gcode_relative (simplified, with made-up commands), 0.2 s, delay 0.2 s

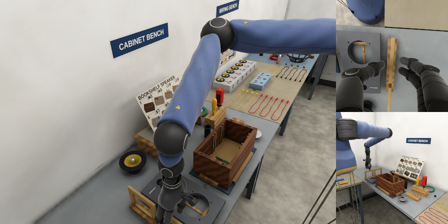R 638 266 171, 0 1 -100, 21 98 1, 36, tips 0 -30 176, 15 28 178, -15 28 178. Base. Camera 437 629 890, 40 -73 -56, -90 -44 -6

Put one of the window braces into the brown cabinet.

G91 G1 X2.7 Y-1.4 Z-16.3 A0.0 B0.0 C0.0 S36.7
